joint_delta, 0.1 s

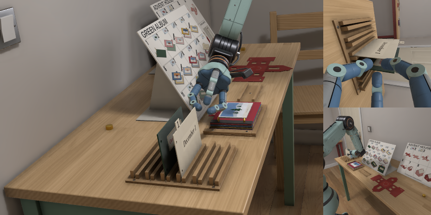R joints -25 45 102 102 60 -118, 416 451 98, -2 95 -32, 61 26 75, 17, tips 0 -17 146, 14 8 146, -14 8 146. Torso joints 243. Base. Camera 107 1459 503, 36 -86 -35, -93 -35 -11

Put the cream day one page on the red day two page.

R493531476525534451499t500501500i500500500m500500500
